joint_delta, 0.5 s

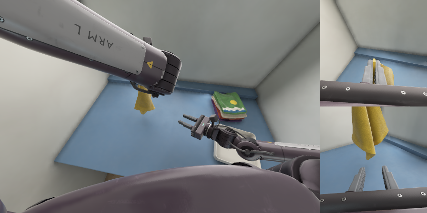R joints 82 94 -142 133 27 8 49, 387 -178 193, 70 66 -27, 68 -73 0, 36. L joints 146 -9 -126 110 -69 -14 14, 560 8 409, 89 17 -43, 4 -95 -30, 3. Torso joints 787. Base. Camera 128 -14 689, 59 -9 -80, -16 -99 0

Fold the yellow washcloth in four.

L500500501499500502499501
